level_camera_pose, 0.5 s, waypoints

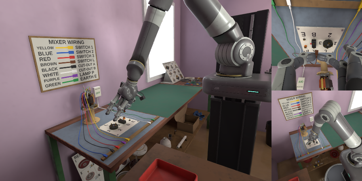R -93 317 826, -33 91 26, -61 0 -79, 3, tips 0 -15 159, 30 94 176, 0 11 160, -30 95 176. Base. Camera 424, -2 25 97, 100 7 0
R477579456467591526439500421003t500500500i500500500m500500500r500500500 B500500500

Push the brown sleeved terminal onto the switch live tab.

R459590453445571545439502421000t500508495m500488494
